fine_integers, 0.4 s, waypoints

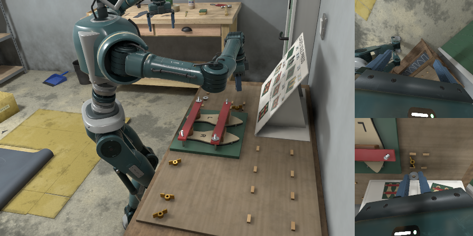R 515 -192 124, 8 -3 -100, 37 93 1, 24. L 347 322 286, -1 1 -100, 99 -12 -1, 110. Base. Camera -94 -1243 730, 25 81 -53, 94 -34 -8
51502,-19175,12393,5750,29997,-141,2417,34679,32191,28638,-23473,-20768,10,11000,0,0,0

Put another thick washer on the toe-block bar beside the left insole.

44643,-22227,11929,5785,30120,-169,1388,34700,32169,28630,-23469,-20766,-9,11000,-21,0,-1
